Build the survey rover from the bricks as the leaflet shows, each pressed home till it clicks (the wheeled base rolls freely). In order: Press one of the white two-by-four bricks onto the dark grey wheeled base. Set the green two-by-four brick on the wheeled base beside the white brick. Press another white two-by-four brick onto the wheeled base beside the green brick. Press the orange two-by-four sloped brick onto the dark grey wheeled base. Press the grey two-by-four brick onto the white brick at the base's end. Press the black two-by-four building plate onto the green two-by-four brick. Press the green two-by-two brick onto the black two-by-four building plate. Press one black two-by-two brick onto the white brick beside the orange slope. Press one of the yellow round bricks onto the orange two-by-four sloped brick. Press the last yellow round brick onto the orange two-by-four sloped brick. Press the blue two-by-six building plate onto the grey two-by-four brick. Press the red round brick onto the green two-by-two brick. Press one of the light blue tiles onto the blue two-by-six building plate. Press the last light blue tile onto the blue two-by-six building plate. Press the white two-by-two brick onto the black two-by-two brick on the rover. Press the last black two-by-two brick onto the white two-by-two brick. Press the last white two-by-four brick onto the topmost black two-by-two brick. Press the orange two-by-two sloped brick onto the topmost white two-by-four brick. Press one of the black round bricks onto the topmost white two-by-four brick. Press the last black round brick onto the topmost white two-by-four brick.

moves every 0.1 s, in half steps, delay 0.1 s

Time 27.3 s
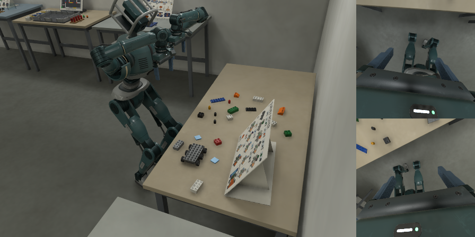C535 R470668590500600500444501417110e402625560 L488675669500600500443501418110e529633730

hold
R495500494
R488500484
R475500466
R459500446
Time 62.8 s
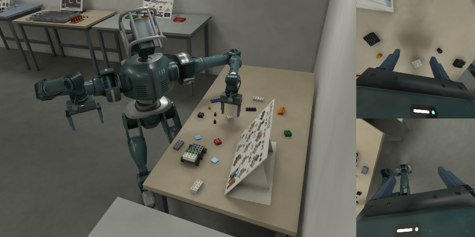C535 R390678498501600500406501465110e334653539 L560732582499600500410499544079e570679657

L575510584
L576510585
L576510585
L576510585499500498500e454510548
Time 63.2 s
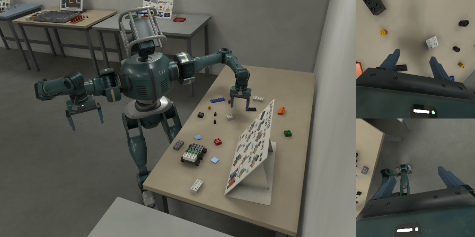C535 R390678498501600500406500465110e334653539 L576734600499600500410499545079e559683673

L576510585e462512536
L576512585e469508528
L576510585e478502519
L576510585e487500511
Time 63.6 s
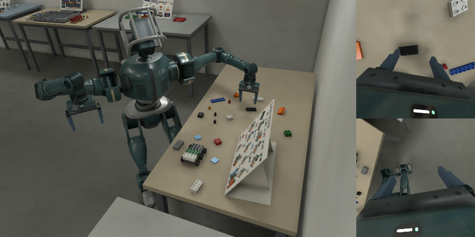C535 R390678498501600500406500465110e334653539 L592737619499600499410499545079e551685682

L575512584e494498505
L573514583501500497500e500500500
L563516572e502500499
L542520546e506504495
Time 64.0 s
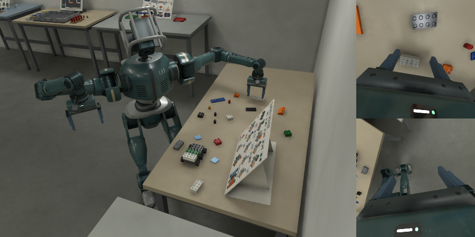C535 R390678498501600500406500465110e334653539 L607739637499600499410499545079e549685684

L521522521502502499500
L507514505
L503506501
hold
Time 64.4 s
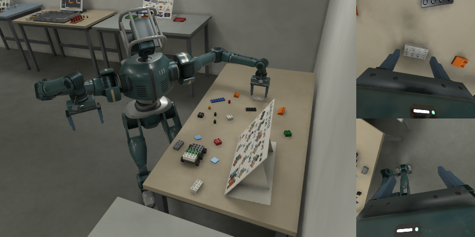C535 R390678498501600500406500465110e334653539 L613743643499600500411499545079e550685683

L500500500
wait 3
L497500499
hold
hold
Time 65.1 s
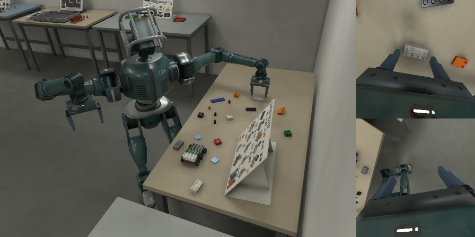C535 R390678498501600500406500465110e334653539 L613743643500600500411500545079e550685683

hold
L499514498500498500500
L498528496
L498532496
L499526498
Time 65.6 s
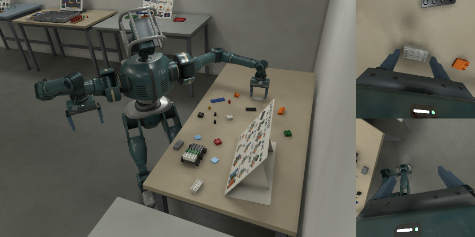C535 R390678498501600500406500465110e334653539 L613746643500600500410499544079e550686683

L500516500
hold
hold
L499500498500500500460
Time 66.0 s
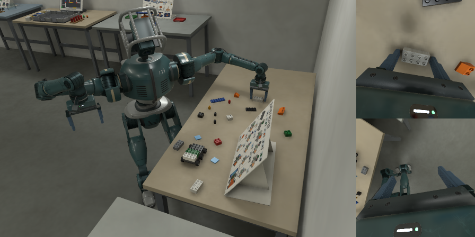C535 R390678498501600500406500465110e334653539 L613749643500600500410500544079e550686683

L500500500500500500460
L500500500500500500460
L500500500500500500460
L500500500500500500490
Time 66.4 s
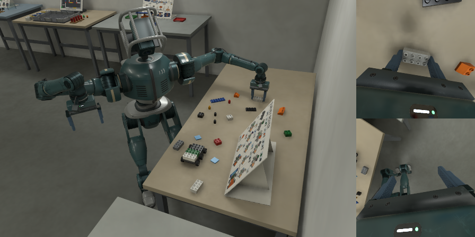C535 R390678498501600500406500465110e334653539 L613749643500600500410500544063e550686683

L500500500500500500490
L500500500500500500490
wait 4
L496486497
L491474491
L471468467
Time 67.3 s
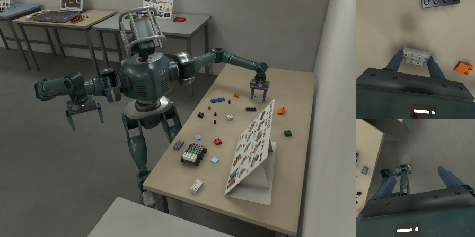C535 R390678498501600500406500465110e334653539 L612748642500600500410500545062e550686683

L451472444e494500505
L434480427e498504501
L429488421e505502496
L425490418e511500490
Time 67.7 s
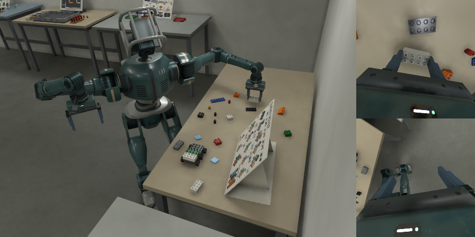C535 R390678498501600500406500465110e334653539 L601743630500600501410500544062e549685684

L425492416e517500485
L425492416e524498480
L425492418e531496472
L425490418e536494465
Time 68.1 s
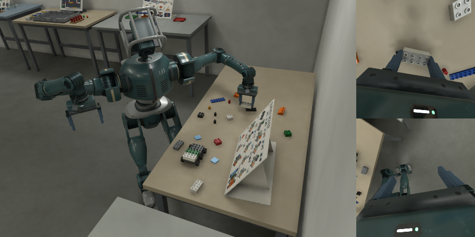C535 R390678498501600500406500465110e334653539 L586741613501600501410500544062e552685681

L425490418499500503500e543490455
L425490418e546492447
L426492420
L428490419
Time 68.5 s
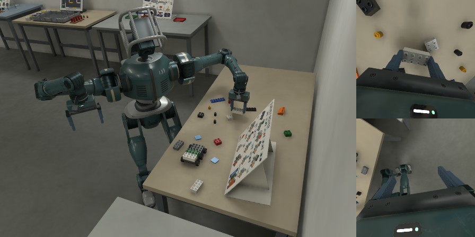C535 R390678498501600500406500465110e334653539 L570739596500600501410500544062e561683671

L425492418
L425492418
L426490420
L428490419
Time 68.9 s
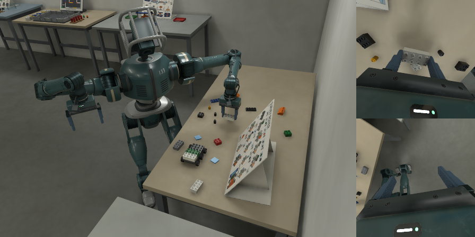C535 R390678498501600500406500465110e334653539 L555737578500600501410500544062e572679653

L426490420
L425492418500498500500
L427492417e503472372
L427490417e491468374
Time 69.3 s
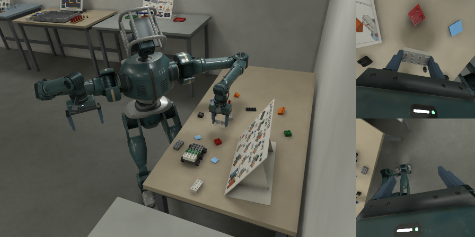C535 R390678498500600500406500465110e334653539 L539735561500600501410500544062e578674628

L428488419e481474381
L426490420
L426492420
L428492419
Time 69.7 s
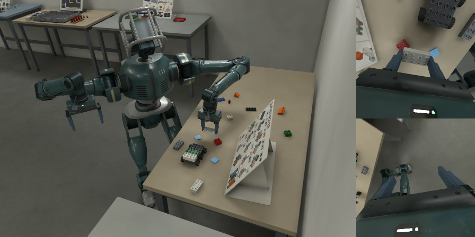C535 R390678498501600500406500465110e334653539 L524733544500600501410500544062e574668602

L428492419
L432494422e443490408
L437498428
L457508452
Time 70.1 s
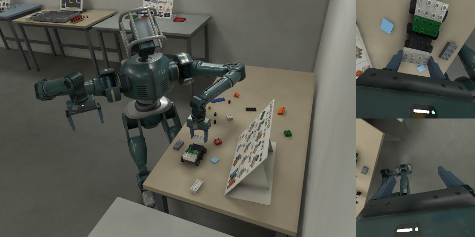C535 R390678498501600500406500465110e334653539 L509732527500600501410500544062e563666580

L477518475
L493516490
hold
hold
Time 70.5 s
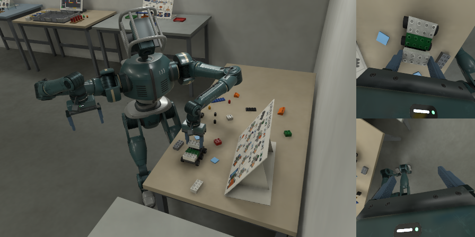C535 R390678498501600500406500465110e334653539 L504734522500600501410499544062e558668573

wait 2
L503512501
L504522503
L503526501
L499522498
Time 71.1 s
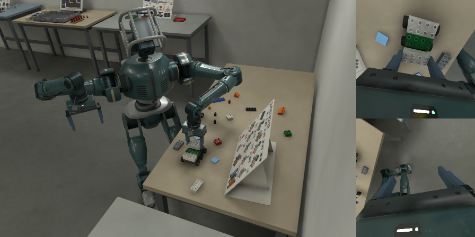C535 R390678498501600500406500465110e334653539 L504736522500600501410500544062e558669573

L497514499
L500508500
L500504500
L500504500
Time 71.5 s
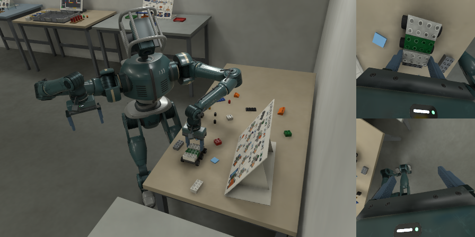C535 R390678498501600500406500465110e334653539 L504740522500600501410500544062e558671572

L500504500
L500506500
hold
hold
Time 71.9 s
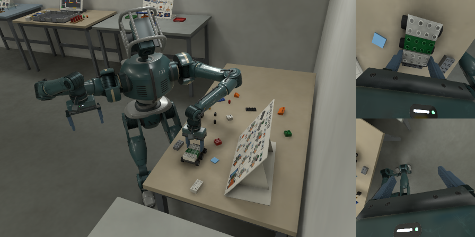C535 R390678498501600500406500465110e334653539 L504741522500600500410500544062e558671572

L501510502
L501516502
L501524502502500499500
L502530504
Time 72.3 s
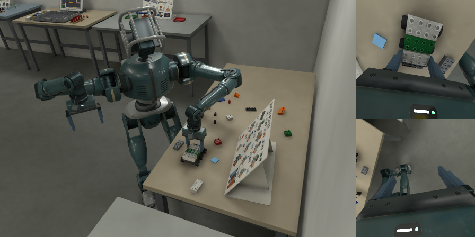C535 R390678498501600500406500465110e334653539 L504741521499600499410500544062e558671572

L503532505
L502524504
L502516504
L502510504
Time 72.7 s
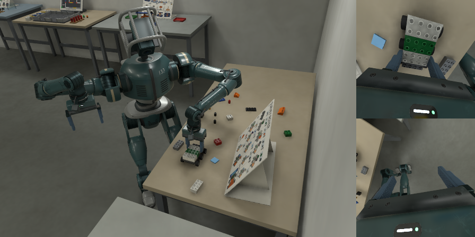C535 R390678498501600499406500465110e334653539 L504742521500600500410500544062e558672572

L502506504
L501502502
L501502502
hold
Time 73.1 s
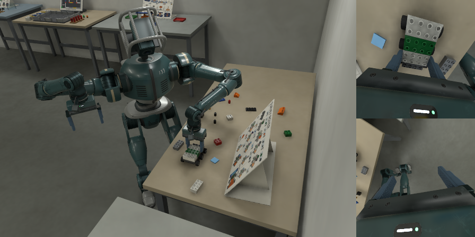C535 R390678498501600500406500465110e334653539 L504742522500600500410500544062e558672572

hold
hold
hold
L500502500502500499512
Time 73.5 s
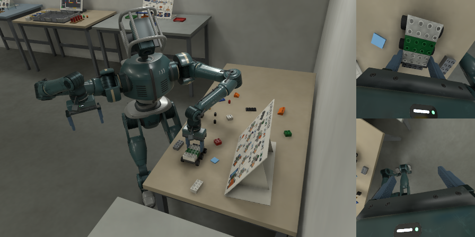C535 R390678498501600500406500465110e334653539 L504742522500600500410500544062e558672572

hold
hold
hold
hold
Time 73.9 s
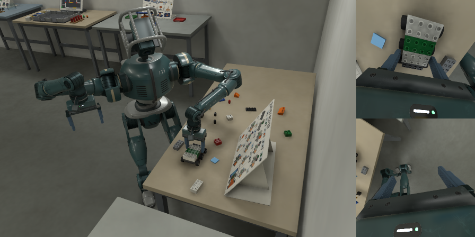C535 R390678498501600500406500465110e334653539 L504742522500600501410500544074e558672572

L500490500e501488502
L500474500e502482504
L504448503e504472509
L512424506500496500500e511464519
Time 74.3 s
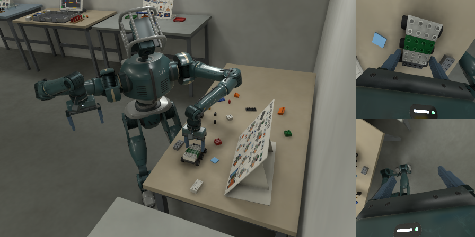C535 R390678498501600500406500465110e334653539 L504740522500600501410500544074e558670572

L534430521500488500500e528468540
L566464541500478500504e547484566
L588494555500470500500e556498584
L597506560500468500500
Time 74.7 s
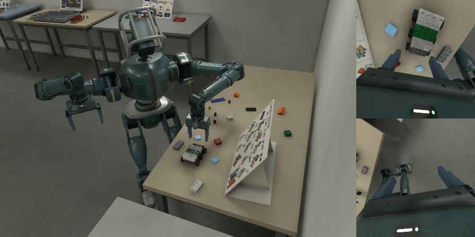C535 R390678498501600500406501465110e334653539 L509727525500600501408500539074e563664580

L595508561500468500500
L595510561500468500500
L596510558502470499500
L597510560502470499500
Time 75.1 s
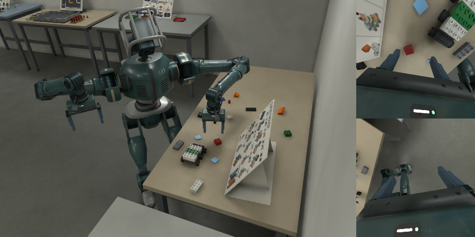C535 R390678498501600500406501465110e334653539 L532728539500600500401500513078e574667602

L595510561502468499500
L595512561500468500500
L596510558500470500500
L596510558500470500500
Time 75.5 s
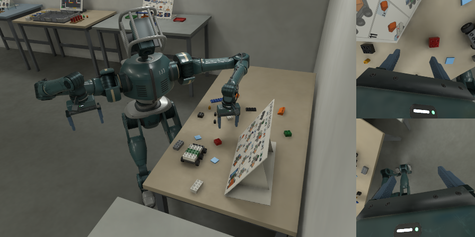C535 R390678498501600500406501465110e334653539 L552731552500600500400500490078e578672623

L596510558502468499500
L596510558502468499500
L597510560502468499500
L595510561499468498500
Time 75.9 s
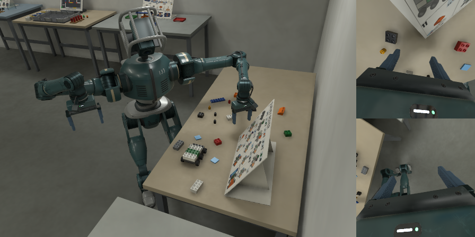C535 R390678498501600500406501465110e334653539 L573733564499600500405500468078e576675639

L597510560499468498500
L597508560500468500500
L597510560502470499500
L597510560501470497500e491508518
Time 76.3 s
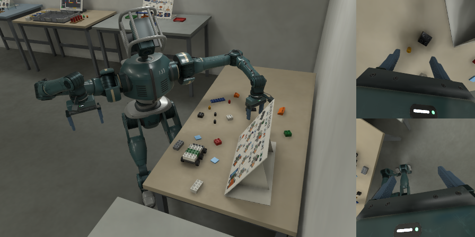C535 R390678498501600500406501465110e334653539 L593735577499600500416499447078e573677650

L596510558501468497500e494508510
L595508559500468500500e497504504
L597508560500468500500e501498493
L597510560501468497500e504496485
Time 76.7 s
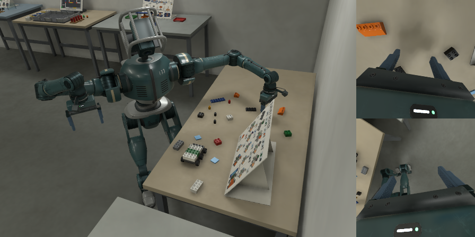C535 R390678498501600500406500465110e334653539 L613737590499600500430499429078e572679652

L594510557501470497500e509496478
L590512554501472497500
L570518544501478497500
L542524524501486497500
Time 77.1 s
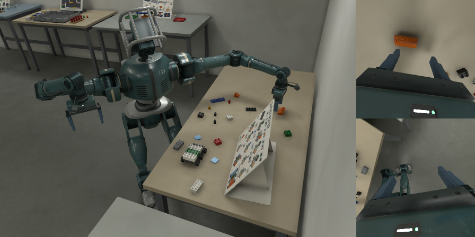C535 R390678498501600500406500465110e334653539 L633739603499600500448500415078e574678648

L518520509
hold
hold
L501500497
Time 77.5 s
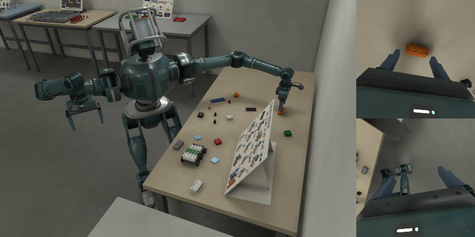C535 R390678498501600500406500465110e334653539 L639743606500600501453500412078e575678644

hold
hold
L499504498
L501510497
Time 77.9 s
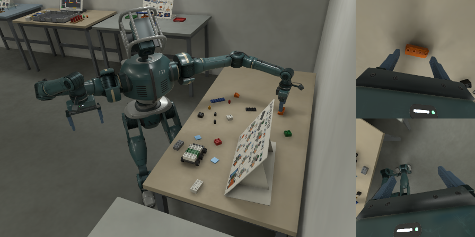C535 R390678498501600500406500465110e334653539 L639743606500600501453501412078e575678644

L501522497498500501500
L500530500
L500530500
L500520500
